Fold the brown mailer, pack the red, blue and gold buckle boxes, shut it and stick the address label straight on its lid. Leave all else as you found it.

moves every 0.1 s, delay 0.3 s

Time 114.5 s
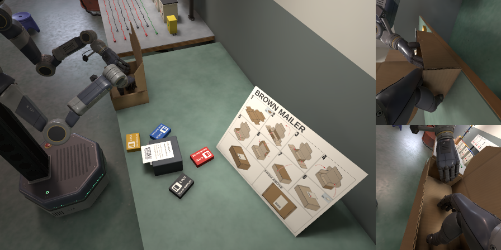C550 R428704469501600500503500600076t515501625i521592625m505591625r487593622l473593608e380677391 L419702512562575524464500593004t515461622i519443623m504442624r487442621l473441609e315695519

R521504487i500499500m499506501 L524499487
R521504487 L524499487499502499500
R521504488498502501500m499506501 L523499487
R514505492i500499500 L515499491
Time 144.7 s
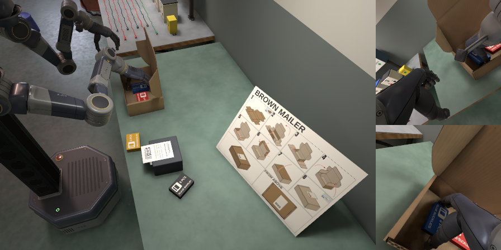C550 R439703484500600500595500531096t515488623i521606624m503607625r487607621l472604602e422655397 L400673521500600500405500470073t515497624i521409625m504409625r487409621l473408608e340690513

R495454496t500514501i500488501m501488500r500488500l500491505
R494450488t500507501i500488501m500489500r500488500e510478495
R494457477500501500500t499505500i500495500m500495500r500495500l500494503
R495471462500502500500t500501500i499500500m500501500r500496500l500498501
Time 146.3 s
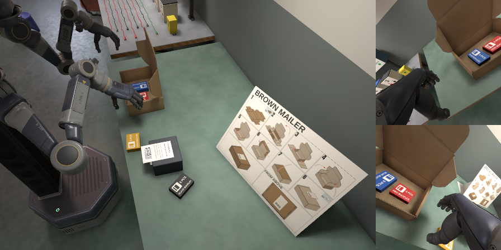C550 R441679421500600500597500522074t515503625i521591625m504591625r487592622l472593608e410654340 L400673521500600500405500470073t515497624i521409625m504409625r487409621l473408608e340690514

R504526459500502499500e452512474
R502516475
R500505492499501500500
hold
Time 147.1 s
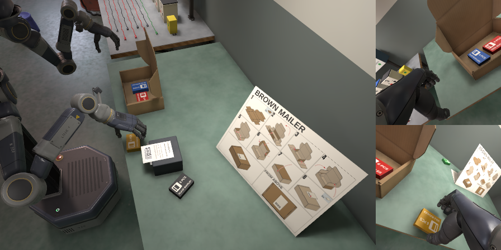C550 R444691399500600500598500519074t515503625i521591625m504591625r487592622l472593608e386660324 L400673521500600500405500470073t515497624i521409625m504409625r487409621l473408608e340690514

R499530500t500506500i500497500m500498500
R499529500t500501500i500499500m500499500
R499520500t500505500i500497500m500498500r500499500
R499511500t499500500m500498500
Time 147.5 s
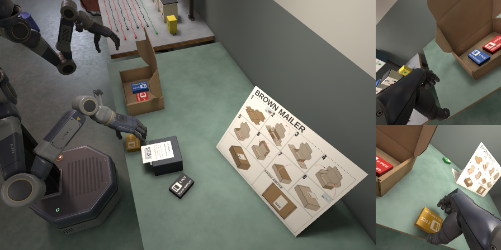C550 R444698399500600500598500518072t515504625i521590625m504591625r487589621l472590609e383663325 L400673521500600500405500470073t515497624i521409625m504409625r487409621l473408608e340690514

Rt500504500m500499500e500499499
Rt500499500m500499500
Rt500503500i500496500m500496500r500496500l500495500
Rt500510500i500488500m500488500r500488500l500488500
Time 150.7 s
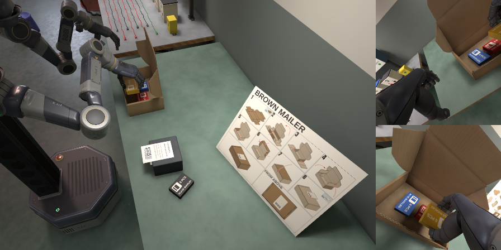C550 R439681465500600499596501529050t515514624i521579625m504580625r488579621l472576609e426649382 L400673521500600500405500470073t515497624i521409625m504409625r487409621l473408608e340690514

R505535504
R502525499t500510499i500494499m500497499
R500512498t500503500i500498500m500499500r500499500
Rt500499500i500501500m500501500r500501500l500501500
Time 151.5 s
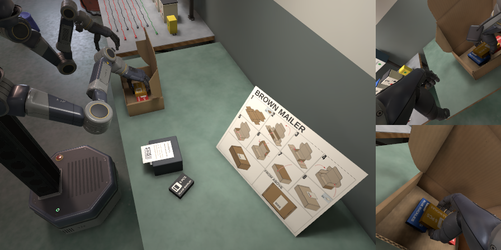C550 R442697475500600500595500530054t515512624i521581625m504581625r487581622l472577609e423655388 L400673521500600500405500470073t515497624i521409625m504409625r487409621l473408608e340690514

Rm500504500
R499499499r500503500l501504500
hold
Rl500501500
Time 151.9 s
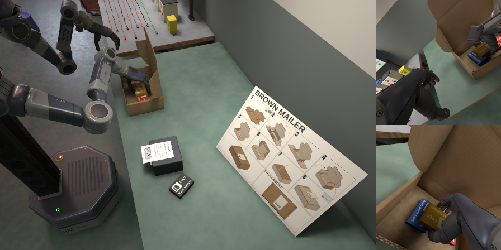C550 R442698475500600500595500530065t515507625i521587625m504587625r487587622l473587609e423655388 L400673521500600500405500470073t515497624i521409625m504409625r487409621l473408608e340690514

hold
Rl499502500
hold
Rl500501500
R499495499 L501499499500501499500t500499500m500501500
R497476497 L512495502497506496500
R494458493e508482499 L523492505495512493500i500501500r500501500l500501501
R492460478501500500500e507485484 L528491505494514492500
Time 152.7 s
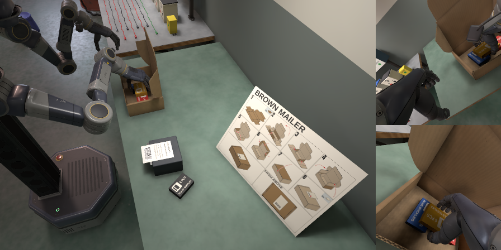C550 R442697475500600500595500530067t515506624i521587625m504588625r487588622l472590609e423655388 L400673521500600500405500470073t515497624i521409625m504409625r487409621l473408608e340690514

R492470462502500501500e503494466 L528491505493514492500t500498500
R493482451503500501500 L528490504494515491500t500499500i500501500m500501500
R494490446503500501500 L528490504494515491500t500498500r500501500
R495493445503500502500e485510445 L529490505494514491500t500499500
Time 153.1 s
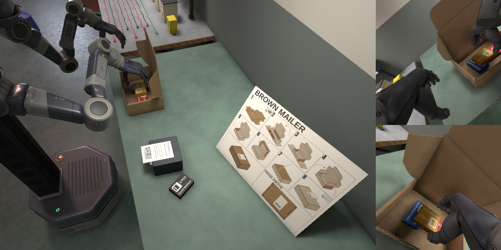C550 R440682468500600501595500530067t515506624i521587625m504588625r487588622l473590609e425650381 L411670523509599491401508487072t515497624i521410625m504410625r487410621l473409609e344687517

R499493446504500502500e479509444 L529491506494514491500t500498500i500501500l499499500
R507492447504500502500e473509446 L528491506493514491500t500499500m500501500
R516491449503500501500e470507451 L528491505493514491500t500499500r500501500
R522492452503500501500e470504458 L529492504494513492500i500501500
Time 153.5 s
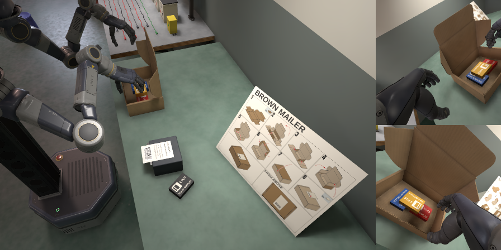C550 R438677445498600507595500530067t515506624i521587625m504588625r487588622l473590609e419654356 L424666525518596478403521508069t515495624i521411625m504411625r487411621l473410609e349683521

R525492457503499501500 L532493501495512493500
R522491475505494499500 L539493495497507495500
R518491495507488497500 L542494490
R517491503507486495500 L526496492
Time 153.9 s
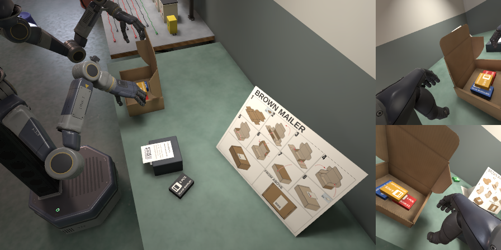C550 R446674423497599512595500530067t515506624i521587625m504588625r487588622l473590609e405657337 L438662527523590464410534526067t515494624i521412625m504411625r487411621l472409609e356676525

R517491504507486494500 L507499497
R516490504508486495500
R517490504508487495500 L498499500
R517491504508487495500
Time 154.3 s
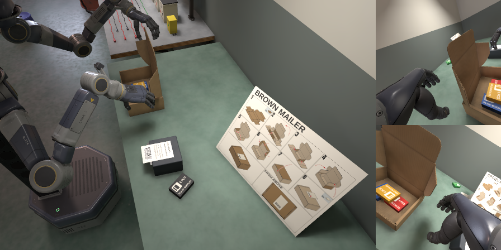C550 R455670421498598522588491546067t515506624i521587625m504588625r487588622l473590609e401659335 L452660524524589461412537529067t515494624i521412625m504412625r487411621l472409609e363671525

R517492505508486495500e503501504
R518492505508486494500
R518491505507487494500
R517491508507488495500
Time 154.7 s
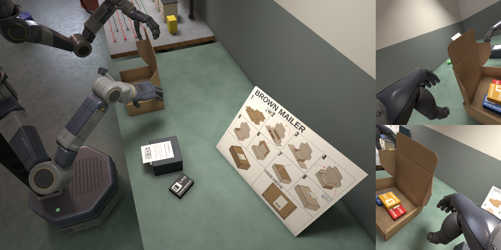C550 R463666423500594533576479562067t515506624i521587625m504588625r487588622l473590609e401661336 L452660524525589462412537529067t515494624i521412625m504412625r487411621l472409609e363671525

R519492512506489496500
R523493522504493497500
R525494530e526485523
R515496522
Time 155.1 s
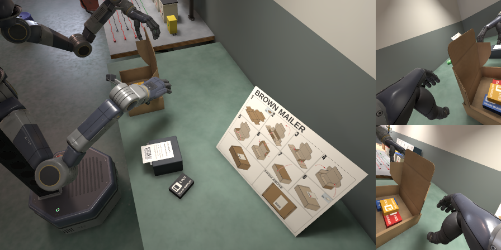C550 R471662427499590543560466572067t515506624i521587625m504588625r487588622l473590609e406661341 L452660524525589462412537529067t515494624i521412625m504412625r487411621l472409609e363671525

hold
R499499499
hold
R498500501 L499500498
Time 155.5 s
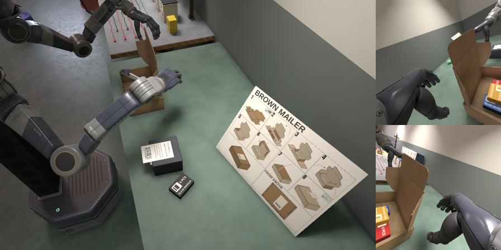C550 R480660436498589545556463574067t515506624i521587625m504588625r487588622l473590609e413657347 L452660524525589462412537529067t515494624i521412625m504412625r487411621l472409609e363671525

R494501509 L501501490
R490502517 L503502481
R489502520 L503502476
R488502520t500499500i500502500m500502500r500502500l500501500 L502502475t500502500i500499500m500499500r500499500l500499500
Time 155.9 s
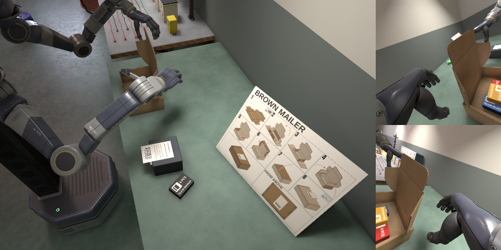C550 R479660437499589545557463574067t515506624i521587625m504588625r487588622l473590609e413657348 L452660523525589462412537529067t515494624i521412625m504412625r487411621l472409609e363672524

R483502518500498500500 L497502476500501500500
R479501515501496499500i500501500m500501500r500501500 L492501477500503499500
R478500514501496498500e498504501 L490500476500503498500
R478501514502497497500t500501500r500499500e496506499 L490500476500503496500t501499500i500501500m500501500r500501500l500499500
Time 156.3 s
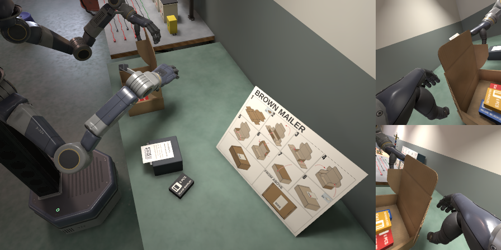C550 R474661446499589545556463574068t515505624i521588625m504589625r487589622l473590609e414658351 L453661512525589462412537529068t515495624i521412625m504411625r487411621l472409609e363675520

R477504509505497495500t501506500i500497500m500499500 L487503480499503493500
R477506503507495493500t501511500i500495500m500497500r500498500l499500500 L483506484498504490500l500501500
R476508498509493491500t501515500i500493500m500496500 L479509488498507487500t502490501i500504500m500502500
R476511494509492489500t501510500i500497500m500498500r500494500l500495500 L477511491498508486500r500506500l500506501
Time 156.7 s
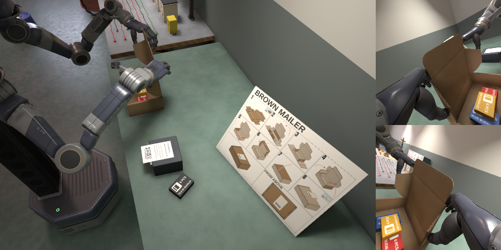C550 R465662452500588548551459576071t514503624i521589625m504589625r487589622l473590609e410663350 L449662502527588461415541533071t514497624i521412625m504411625r487411621l472409609e359681515

R477513493508493489500t502508500i500496500m500496500r500492500l500493500 L477513493500507487500t502491500i500504500m500502500
R478514493505494490500t501504500r500494500l499499500 L478514494502506489500t502493500i500503500m500503500r500506500l500505500
R479515493502495491500t501500500i500499500m500499500r500502500l499503499e472519499 L479515494503505491500t502494500i500503500m500503500r500504500l500504500
R480517494500496492500t500498500m500502500r500506500l500503500e474515499 L480517494504504493500t501496500l500502500
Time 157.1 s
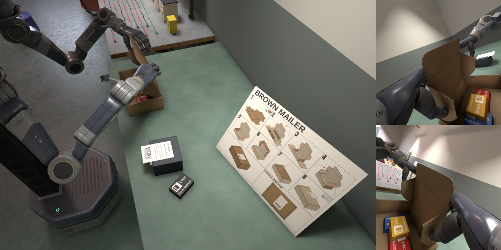C550 R456666450506581559536443574057t514513624i521583625m504586625r487585622l473585610e397677349 L441666498540580455428557539061t514491625i521415625m504413625r487415621l473413609e348690508

R482518494498497495500t500497500i500501500m500504500r500507500l501503499e478512500 L482518494504503498500t500499500i500501500m500499500r500499500l500499500
R484518495497498499500t500496500i500502500m500504500r500505500l500503499e484509500 L484517495503502502500t500502500i500499500m500497500r500497500l500497500
R490511497497500501500m500501500r500501500l500501500 L490511497t501504500i500497500m500496500r500495500l500498501
Rr500499500l500499501 L497504499501500501500t501503500i500498500m500499500r500497500
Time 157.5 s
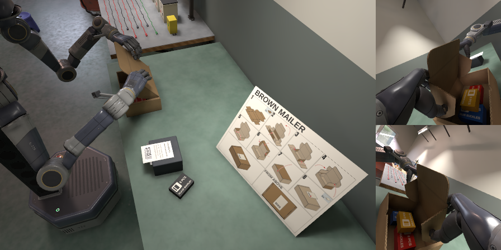C550 R447673448513577562523437574057t513512624i521584625m504585625r487586622l472587610e385684349 L432673495546577456439564547056t513487624i521416625m504416625r487419621l473418609e340695501

Rt502500500 Ll500498500
hold
Rt502500500 Lt502500500
Rt502500500
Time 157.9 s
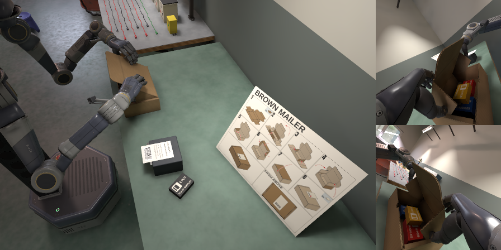C550 R444677446512579560523439576063t512509624i521586625m504587625r487588622l472587610e383685349 L429677494544579458438561549063t512491624i521413625m504413625r487415621l473415610e338696499

R499500500
R499501501t502501500i501499500
Rt502501501 Lt502500500
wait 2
Rt502501500 Lt503499501
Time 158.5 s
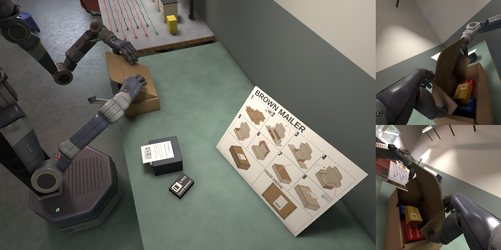C550 R444677447512579560523439576063t513508624i521586625m504587625r487588622l473587610e383685349 L429677494544579458438561549063t513492624i521413625m504413625r487415621l473413610e338695500

Rt502498500i500502500m500503500r500503500l500502499 Lt503500501i500499500m500498500r500498500l500499500
R496501498495500501500t502497500l500503499 L495501499503499504500t503502501i500497500m500497500r500496500l500497499
R493502496489500502500r500502500l500502499 L491502499508498509500i500498500r500497500l500498500
R491503495485501503500t501494500i500506501m500504500r500504500l500504499 L490503499510498511500t502507500i500494500m500495500r500493500l500495498
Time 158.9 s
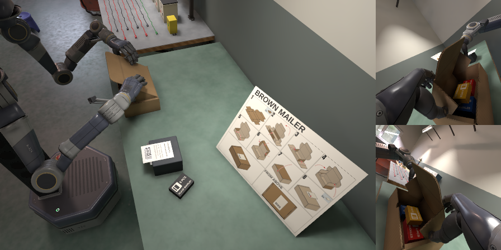C550 R444677447512579559523439576064t514508625i522586625m504587625r487588622l473587610e383685349 L429677494544579458438561549064t514492625i521413625m504413625r487415621l473412610e338695500

R491504495485501503500i500506501l500504499 L490503499511498511500t500506499
R491505496485501503500t499496499i500504500l500504499 L491504498511499511500t499504499i500496500l500495498
R491507498485501503500t500500499i500503500m500499500r500499500 L491506497510499511500i501500500m500501500r501500500l500499500
R493508500485501503500t500502500i500499500r500496500l500498501 L493508497510499511500t499499500i501502500m500501500r500501500
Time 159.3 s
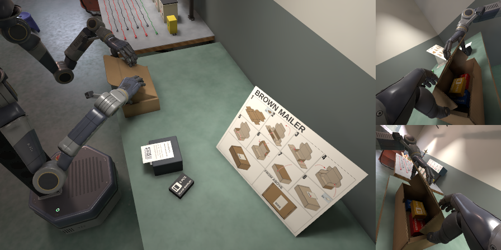C550 R441679444509590543526457586076t515503625i521595626m504592625r487593622l472592608e389679345 L425679495532590471428543554076t516498625i521407625m504408625r487408621l473407608e340694502

R494509501485500503500t500506501i500496501m500498500 L494509497510500512500i501501500m500502500r500502500
R495509501484500503500t500508501i500494501m500496500r500499500l500499500 L496509497510500512500i500503500m500501500
R495509501485500503500t500508500i500494500r500501500l500501500e526478507 L497509497510500511500i500504501
R497506501490500502500t500507500 L498505498507500507500
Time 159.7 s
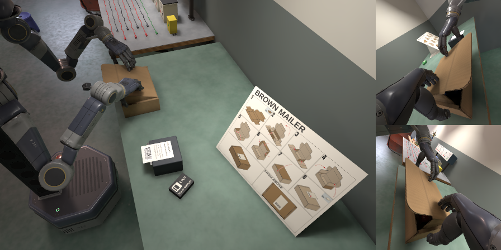C550 R438683443505598521529479593075t515504625i520595626m504591625r487590622l472592608e399672345 L421682494516598486422521559076t515498624i521406625m504408625r488408621l473406608e344693505

Rt500506500i500496500m500497500 Li500500501m501500500r500499500
R501495497505500499500t500502500m500499500 L500495501497500496500i500499500
R503490495513500497500t500495500i501499500 L501490505491501490500t500502500i500497499m500498500r500497500l500498499
R507485493517499496500t500487500i501503500m500505500r500503500l500502499 L501486509489501488500r500498500
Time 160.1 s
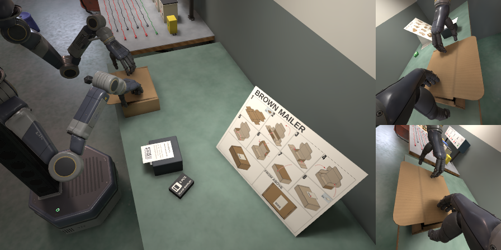C550 R437685443502600506529494595062t515513625i520590626m504589625r487591622l472593608e407665347 L420685494505600496420506560074t515498624i521409626m504408625r488408621l473406608e347691507

R510483491517499496500t500491499i500500499m500501500r500499500l500499500 L502483514489500487500t500503500i500497500m500497500r500497500l500497499
R514482488517500496500t500490499i500506499m500506500r500505500l500504498 L504482519489500487500t500503500i500497500m500497500r500497500
R517480486516500496500r500504500l500503499 L505482523489500488500t500501500i500499500m500499500r500499500l499498499
R512479494508505500500l500502500 L515491529493499497500
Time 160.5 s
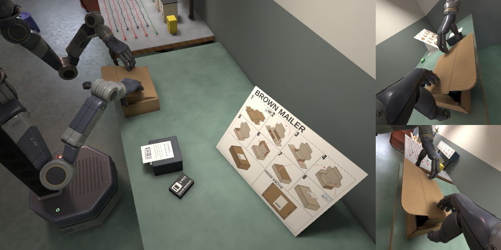C550 R440679440507596528528471592072t515504625i521591626m504591625r487592622l472593608e396673343 L422679497521596481423528558079t515500624i521406625m504406625r487406621l473406607e343692506

R505480506498511506500i500501500r500501500l500501500 L528504535499498509500t500498500i500502500m500502500r500502500e522479530
R501481513493513509500 L535512537501498515500t500495501i500503501m500501500l500501500
R501481513491513509500 L536514536502498516500t500499500i500501500m500501500
R500480512492514508500e536466508 L532511520502503510500
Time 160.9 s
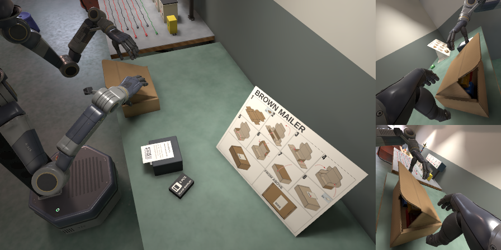C550 R445670439509592539535461585082t515499624i521596625m504595625r487596622l472596607e395673342 L430676509525593472424536554081t515501624i521405625m504405625r487405621l472404606e348688513

R500479512492514508500 L526508501502509502500
R500480512492514509500 L522508487501514496500
R500480512493514509500i500499500r500499500 L521507480501516494500
R501481512493514509500 L521507477500517493500
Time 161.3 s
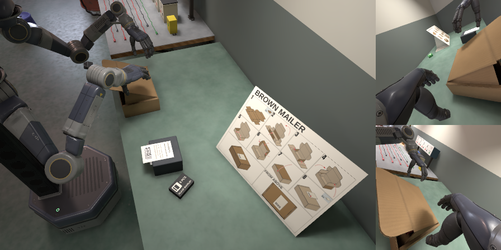C550 R446662444503597525557478579082t515498624i521596625m504595625r487596622l472597606e411658346 L444681518509596473422524558078t515500625i521406625m504406625r487406621l472405607e360676522

R501480513492513509500 L521506477500517493500
R499482513492513509500 L520506477500517493500
R497484513492513508500 L519507476500517493500
R489489518494511506500 L518509472500514494500
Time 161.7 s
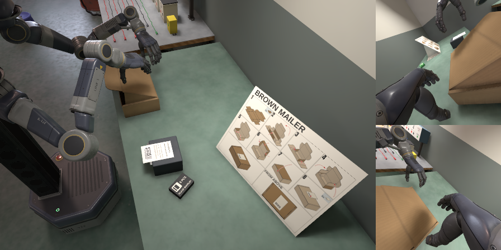C550 R447654449493599514574496567081t515498624i521595625m504595625r487595622l472597606e423643357 L454685509511595471443530576079t515500624i521406625m504406625r487406621l472405607e369670520

R479493525496507504500e509482531 L516511468500511495500
R470500530498503502500e506488532 L513516462500507497500
R465506532e504495531 L510520458
R474506521 L505515470
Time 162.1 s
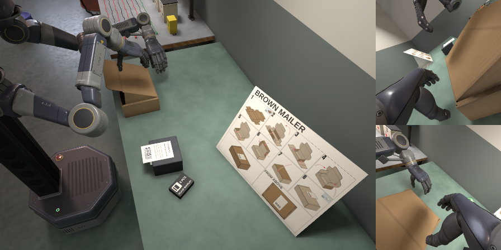C550 R442649457484599506584510554081t515498624i521595625m504595625r487595622l472597606e429632370 L462689496512594468464534587079t515500624i521406625m504406625r487406621l472405607e378663515

R490502508 L500505488
hold
hold
hold
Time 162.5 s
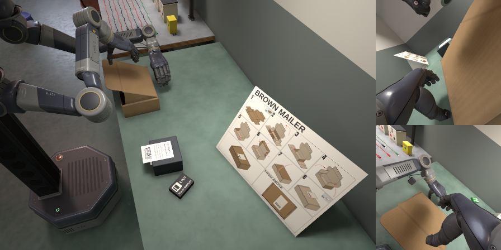C550 R432651467484599506584510553081t515498624i521595625m504595625r487595622l472597606e430631379 L465695484512594468466534588079t515500624i521406625m504406625r487406621l472405607e380666510

R499499499
hold
R499499499
R499499499
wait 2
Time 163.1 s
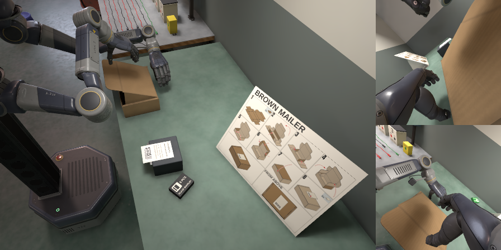C550 R432651467484599506584510553081t515498624i521595625m504595625r487595622l472597606e430631379 L465695484512594468466535587079t515500624i521406625m504406625r487406621l472405607e379666510

R494510498 L491499497
R488521496 L485499494
R486525495 L486499495
R487525495 L490499497
R487529495e496516492 L494500498
R488534496e495517491
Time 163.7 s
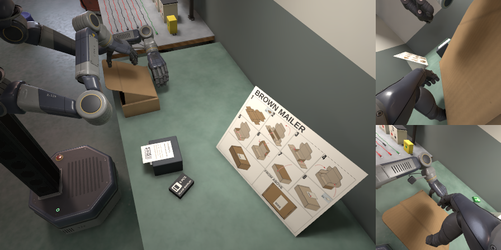C550 R429657466484599506584510553081t515498624i521595625m504595625r487595622l472597606e429636377 L461695483512594468466535587079t515500624i521406625m504406625r487406621l472405607e375671510

R489535496e494519491 Lt501500500
R489536496500501499500i500501500r500501500
R490537495502504496500
R492534494505507492500t499500500m500501500
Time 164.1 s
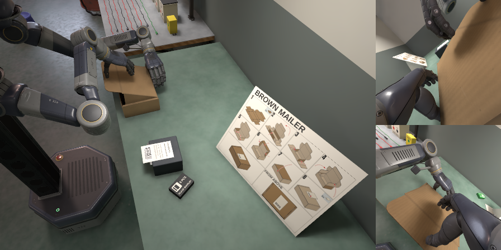C550 R424671464484599506584510553082t515498624i521595625m504595625r487595622l472597606e427644374 L460695482512594468466535587079t514500624i521406625m504406625r487406621l472405607e375671510

R493523495507504489500
R496514496507501488500t500499500i500501500r500501500l500501500e492512487
R497511497507500488500e493509487 Lt502500500
R498512498507500488500e492511488
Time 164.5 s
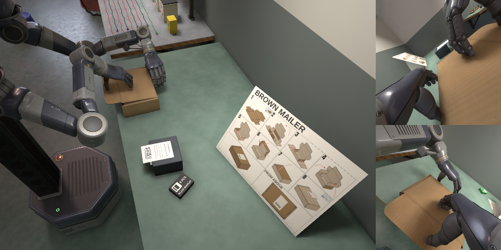C550 R420685462493599512588500548083t515498624i521596625m505596625r487596622l472597606e422654369 L460695482512594468466535587079t514500624i521406625m504406625r487406621l472405607e375671510

R499513498508500488500e490513487
R500513499508499488500t500500501i500499500m499499501r500499500l500501500
R501513499508498488500m499498501
R503513499508498488500t500502501m499499501r500498500l500499500
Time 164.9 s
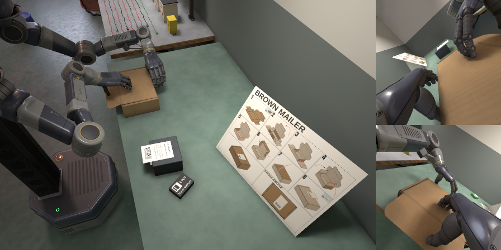C550 R420688462513596524585477547083t515498624i521596625m505596625r487597622l472596607e419658364 L460695482512594468466535588079t515500624i521406625m504406625r487406621l472405607e375671509

R503512499507498488500t500507501i500496501m500498501l500499500
R504512500507498489500t500512500i500494501m500497500
R504510501504499493500t500515500i500493501m500495500 Lt503499500
R504508501500500498500t500510500i500497500m500497500r500495500l500496502
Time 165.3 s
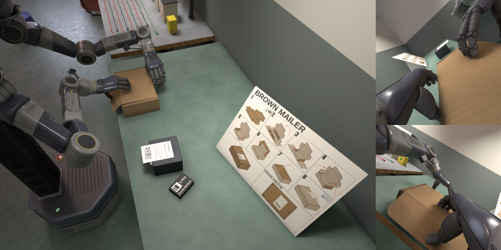C550 R420691462530588537577455545083t515498625i521595625m504596625r487595622l472595607e414663357 L459695482512594468466535588079t514500624i521406625m504406625r487406621l472405607e375671509

R503503501497502504500t499506501i499500500m500497500r500497500e504497506
R500498500493504509500t499499500i500504500m500500501r500501500l500501500
R497495499491504511500t499492500i500510500m500505501r500508500l500509496 L499499500
R495493499491504512500t499494499i500507499m500502500r500505500l500507497 Lt502500501
